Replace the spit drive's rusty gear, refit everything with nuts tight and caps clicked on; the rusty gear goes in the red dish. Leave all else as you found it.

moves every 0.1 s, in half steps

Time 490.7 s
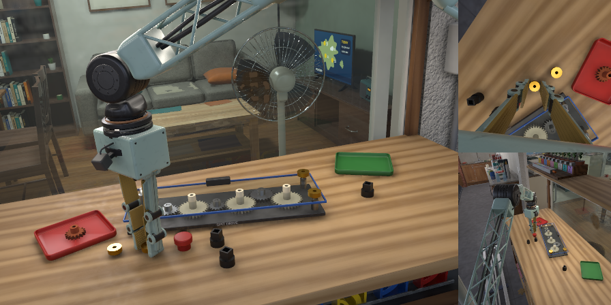C522 R450617437500600500425500566028e554488403

R500498500500500500467
hold
hold
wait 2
R500494500
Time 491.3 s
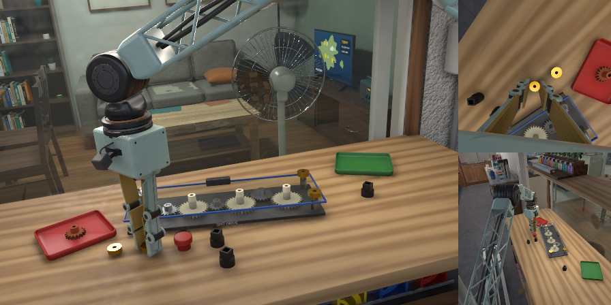C522 R450617437500600500425500566027e554488403

R500486500500496500500
R499470502500470500500
R498454506500442500500
R494440515500428500500
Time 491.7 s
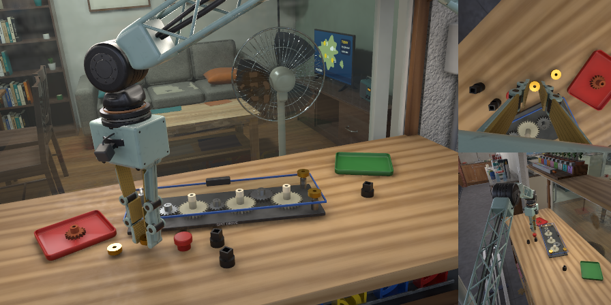C522 R450611437500600500413500549027e556486403

R488438528500426500500
R478452546498426499500
R471472560498426499500
R469492566500426500500
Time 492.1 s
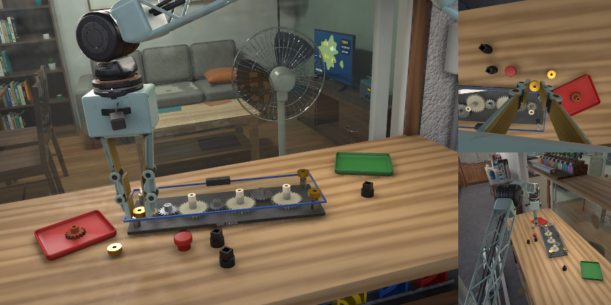C522 R446601446501600500400501496027e554490407

R472500561502426501500
R476504549501426503500
R482506536502432501500
R490506522502458501500
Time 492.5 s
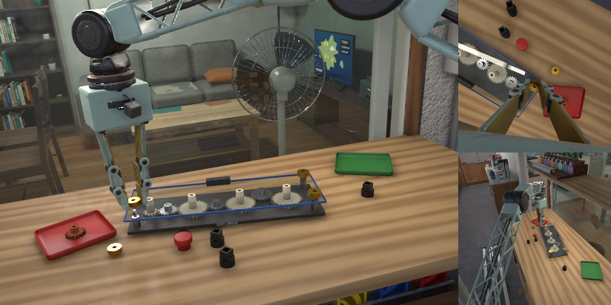C522 R441601456501600499416500445027e549501414

R495508507502486501500
R500506500502498501500
R501504498
R500502500
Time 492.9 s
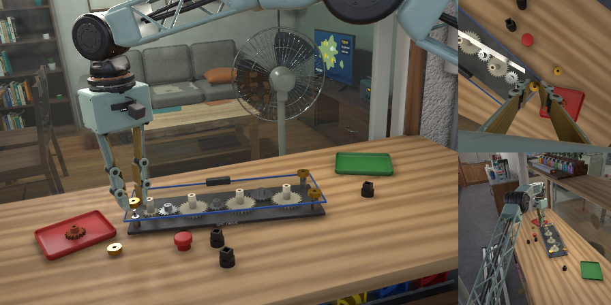C522 R441602457500600500420500440027e549501414

hold
hold
hold
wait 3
R500502500
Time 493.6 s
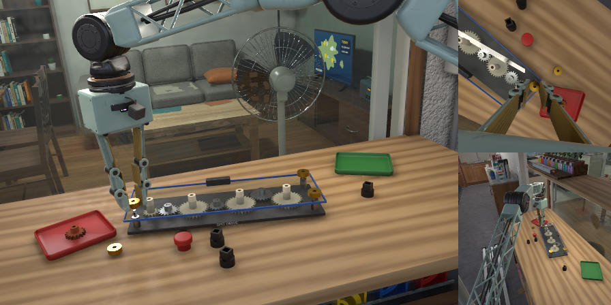C522 R440602457500600500420500440027e549501414

R500506500
R500512500
R500514500
R500514500
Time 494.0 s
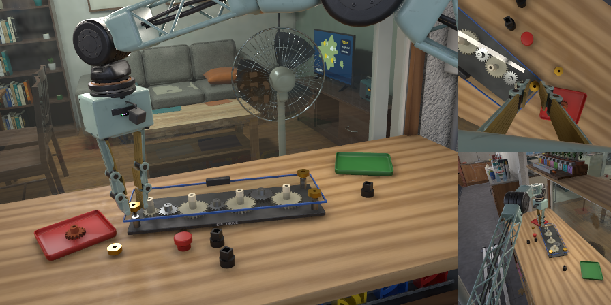C522 R440605457500600500420500440027e549502414

R500512500
hold
R500502500
hold
hold
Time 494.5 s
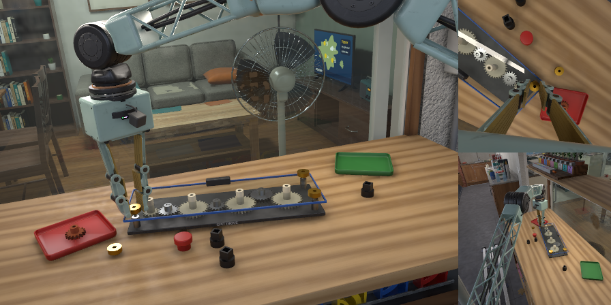C522 R440606457500600500420500440027e549502414

R500500500500532500500
R500500500500566500500
R500500500500582500500
R500500500500584500500
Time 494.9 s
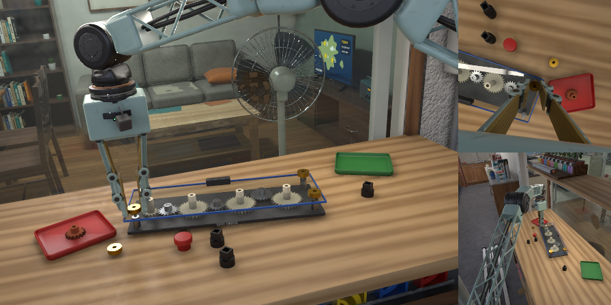C522 R440606457500600500402500483026e549502414

R500500500500584500500
R500500500500584500500
R498500499500582500500
R498500499500584500500
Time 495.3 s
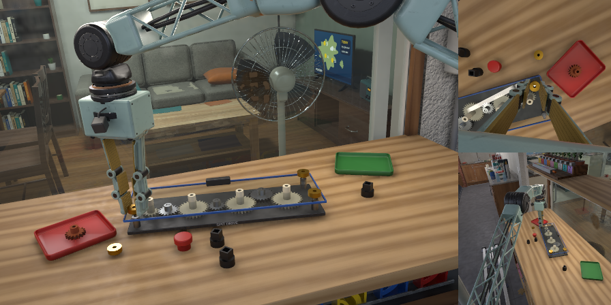C522 R441606457500600500410500543026e549502414

R498500499500584500500
R498500499500584500500
R498500499500584500500
R497500501500584500500
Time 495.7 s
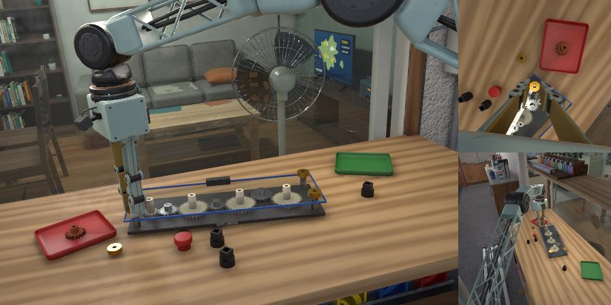C522 R441606457500600500452500588026e549502414

R497500501500582500500
R497500501500584500500
R497500501502584501500
R497500501502584501500
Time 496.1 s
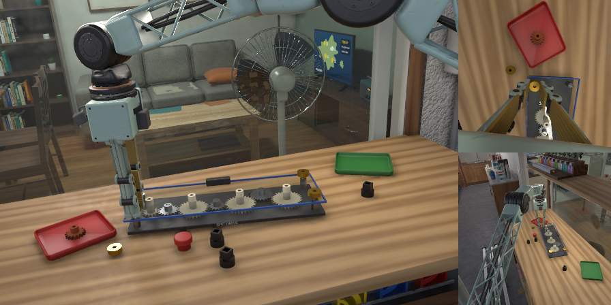C522 R441606457500600500512500599026e549502414

R497500501499584502500
R497500501499584502500
R497500501502584501500
R497500501500582500500
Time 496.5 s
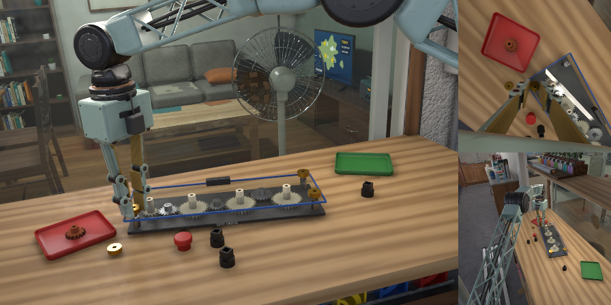C522 R441606457500600500567500574026e549502414

R499500502500582500500
R499500502502584501500
R499500502502584501500
R499500502500584500500
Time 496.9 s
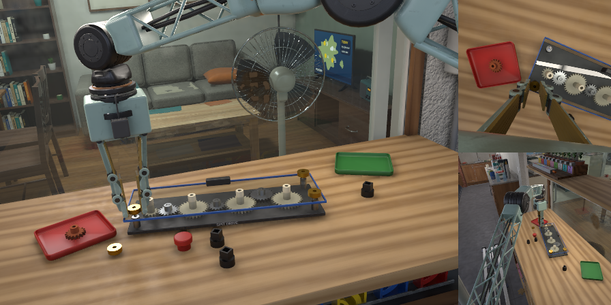C522 R441606457500600500598500522026e549502414

R499500502500584500500
R499500502502584501500
R499500502500584500500
R499500502500584500500
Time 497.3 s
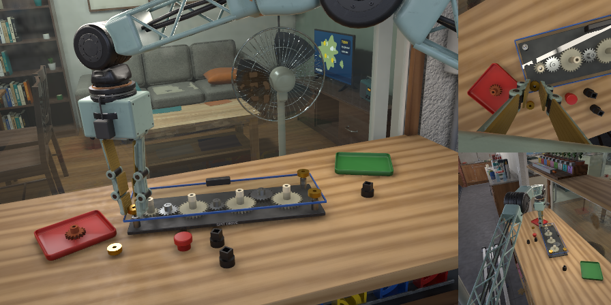C522 R440606457500600500592499461026e549502414

R499500502502584501500
R499500502502582501500
R499500502500584500500
R501500503500584500500
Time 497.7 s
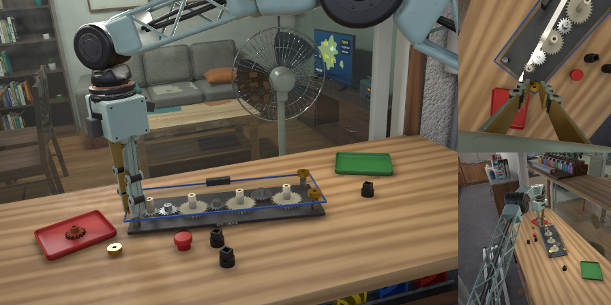C522 R440606457500600500552500415026e548502414

R501500503502584501500
R500500500500584500500
R500500500500580500510
R500500500500554500500
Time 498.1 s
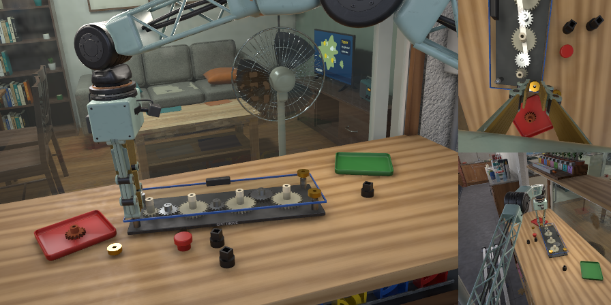C522 R440606457500600500496500400028e549502414

hold
hold
R500498500500496500500
R500500500500468500500
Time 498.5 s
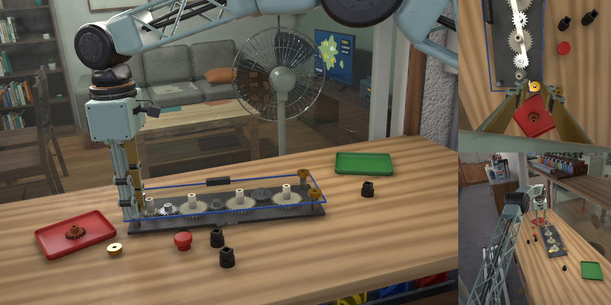C522 R440606457500600500495500400036e549502414

R500500500500436500500
R500500500500418500500
R500500500500416500500
R500500500500416500500
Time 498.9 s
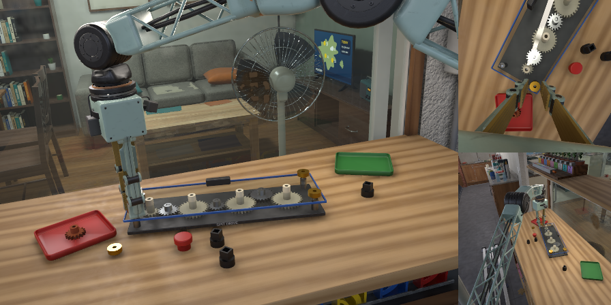C522 R440606457500600500551500414036e549502414

R500500500500416500500
R500500500500416500500
R500500500500416500500
R500500500500416500500
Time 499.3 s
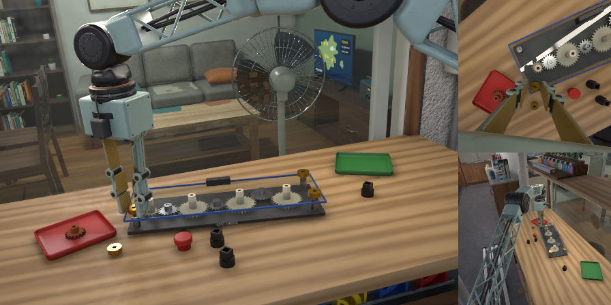C522 R440606457500600500592500460036e549502414

R500500500500418500500
R500498500500418500500
R500500500500416500500
R500500500500416500500
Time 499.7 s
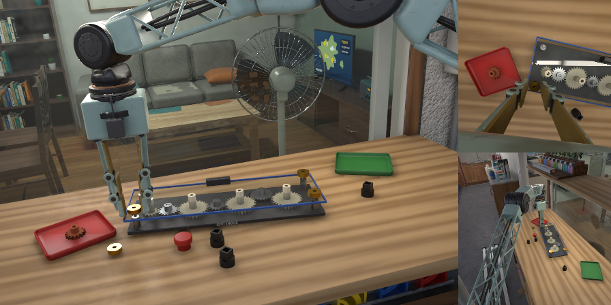C522 R440606457500600500598500521036e549502414

R500500500500416500500
R500498500500418500500
R500498500500418500500
R500500500500416500500
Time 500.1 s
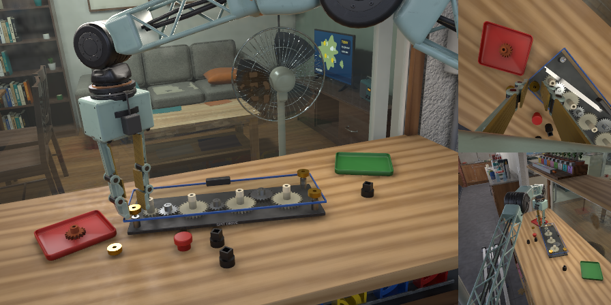C522 R440606457500600500568500573036e549502414

R500500500500416500500
R500500500500416500500
R500500500500416500500
R500500500500416500500
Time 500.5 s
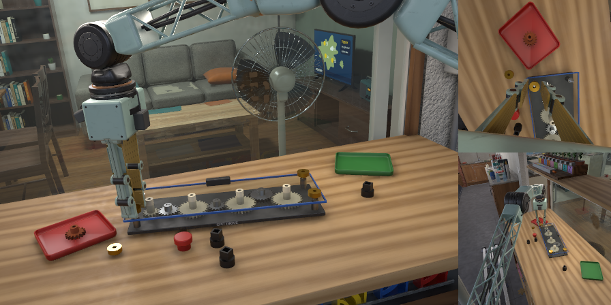C522 R440606457500600500512500599036e549502414

R500500500500418500500
R500500500500418500500
R500500500500416500500
R500500500500416500500
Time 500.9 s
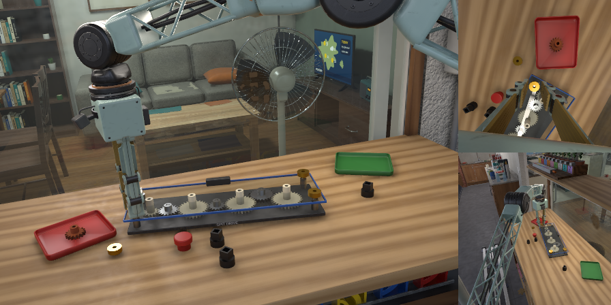C522 R440606457500600500452500588036e549502414

R500500500500418500500
R500500500500418500500
R500500500500416500500
R500498500500416500500
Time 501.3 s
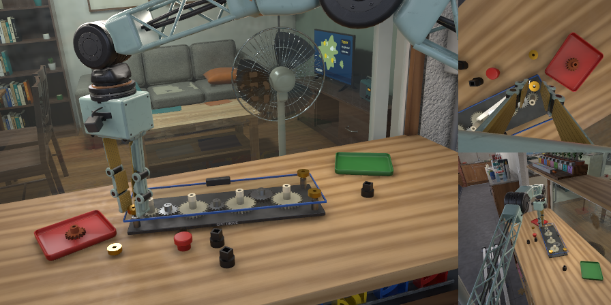C522 R440606457500600500410500544036e548502414

R500498500500416500500
R500500500500416500500
R500500500500416500500
R500500500500416500500
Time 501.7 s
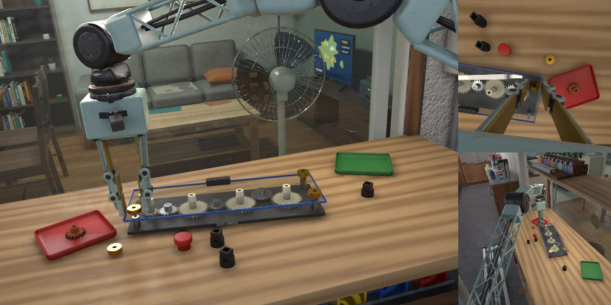C522 R440606457500600500401500483036e548502414

R500500500500418500500
R500500500500420500500
R500500500500444500500
hold
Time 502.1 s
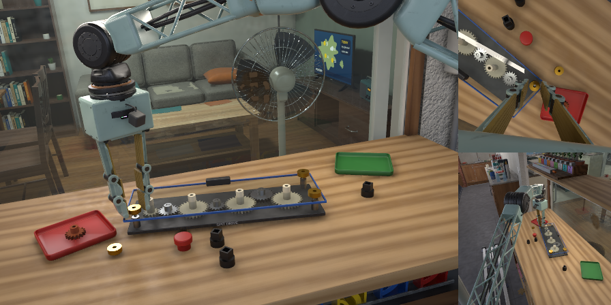C522 R440606457500600500420500440036e548502414

hold
R500500500500500500463
hold
hold
hold
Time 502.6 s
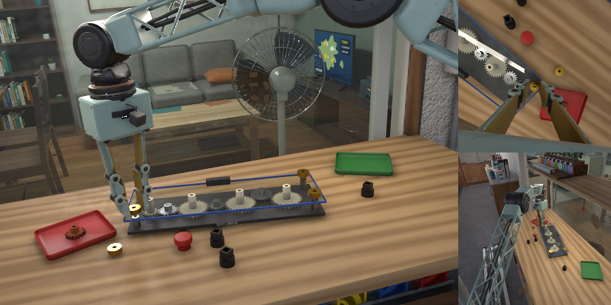C522 R440606457500600500420500439028e549502414

hold
hold
hold
hold
